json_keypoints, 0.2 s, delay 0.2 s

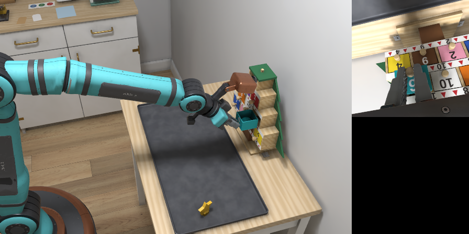R 847 25 162, 71 6 -71, -10 100 -1, 12. Camera 487 -849 1050, 13 72 -68, 98 -18 -1
{"arm": {"points": [762.0, 17.7, 247.0, 848.2, 9.1, 162.4, 845.1, 41.2, 162.1]}}

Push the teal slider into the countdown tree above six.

{"arm": {"points": [780.0, 16.9, 246.9, 865.9, 12.8, 162.2, 862.7, 39.8, 162.0]}}
